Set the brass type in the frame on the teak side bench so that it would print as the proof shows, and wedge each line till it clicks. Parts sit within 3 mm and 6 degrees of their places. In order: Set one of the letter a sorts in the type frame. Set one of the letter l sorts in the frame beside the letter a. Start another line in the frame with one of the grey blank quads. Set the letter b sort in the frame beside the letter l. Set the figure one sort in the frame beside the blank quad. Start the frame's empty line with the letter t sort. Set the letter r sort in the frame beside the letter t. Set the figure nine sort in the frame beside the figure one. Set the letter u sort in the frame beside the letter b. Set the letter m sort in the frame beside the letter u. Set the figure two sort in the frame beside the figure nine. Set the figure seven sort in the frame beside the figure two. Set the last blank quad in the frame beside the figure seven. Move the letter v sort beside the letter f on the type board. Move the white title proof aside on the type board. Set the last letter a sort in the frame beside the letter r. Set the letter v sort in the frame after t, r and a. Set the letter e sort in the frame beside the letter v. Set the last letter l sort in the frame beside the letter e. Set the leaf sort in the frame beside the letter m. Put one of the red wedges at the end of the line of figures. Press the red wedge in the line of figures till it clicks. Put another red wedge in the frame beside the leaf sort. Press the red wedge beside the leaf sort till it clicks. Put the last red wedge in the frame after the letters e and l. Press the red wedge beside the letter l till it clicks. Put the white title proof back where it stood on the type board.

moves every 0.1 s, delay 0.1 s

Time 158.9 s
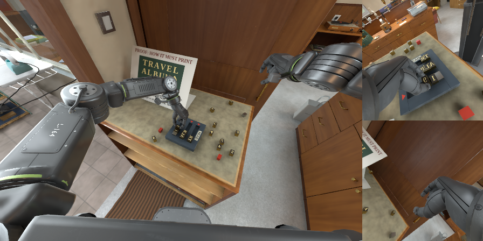C550 R574561348503588547504453588019t512517604i512561605m506536563r491534555l482532550e626541253 L498624340480596480412491546008t512475604i513445605m506462553r491465547l482465543e436561312

L498504499497500494500
L496505500496500492500
L495506499497500493500
L495505496
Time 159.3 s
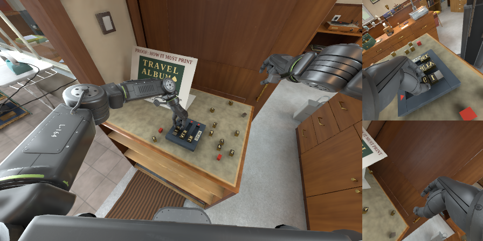C550 R574561348503588547504453588019t512517604i512561605m506536563r491534555l482532550e626541253 L497626340487596476411499546008t512475604i513445605m506462553r491465547l482465543e435563311

hold
hold
hold
hold
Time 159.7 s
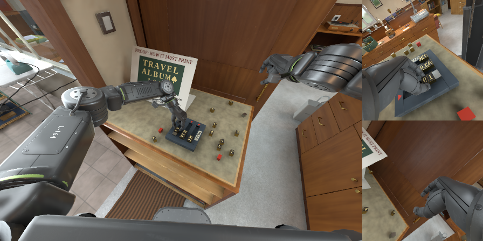C550 R574561348502588547504453588019t512517604i512561605m506536563r491534555l482532550e626541253 L497626339488596476411501546008t512475604i513445605m506462553r491465547l482465543e434564311

Lt501493498i501508498
L499500498t500499500i500501500
Lt500501500i500499500
Lt500501500i500498500
Lt500502500i500498500
Lt500502500i500497500
Lt500502500i500498500
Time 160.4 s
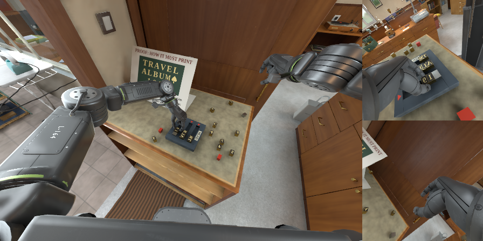C550 R574561348503588547504453588019t512517604i512561605m506536563r491534555l482532550e626541253 L497627339488596476411501546012t512477604i513443605m506462553r491465547l482465543e434564311

Lt500502500i500499500
Li500501500
Lt501502500
L499496499
L499489499
L499479499i500499500m500501503r500500501l500501502
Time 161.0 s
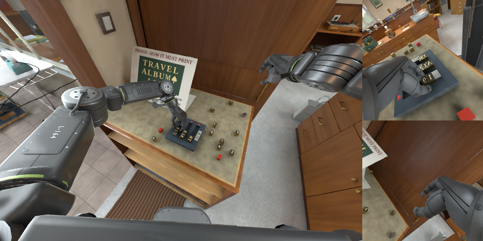C550 R574561348503588547504453588019t512517604i512561605m506536563r491534555l482532550e626541253 L497626339488596476411501546015t513480604i513442605m506462553r491465547l482465543e434564311

L499469499m500501506r500501503
L497467499500496500500t500502500i500497500m500501506l501502505e492483500
L494473500500488500500m500500505r500501506l500500503e483482497
L488483502500481500500m500500504l500500502
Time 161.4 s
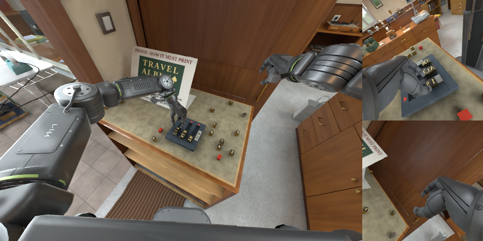C550 R574561348502588547504453588019t512517604i512561605m506536563r491534555l482532550e626541253 L497617339489596476410500545016t513481604i513440605m506464559r491466550l482467546e431559311

L481490504500476500500l500500501
L476495507500475500500r500500502l500500501
L472497508501474501500l500500501
L469499510501474501500r500500501l500500501
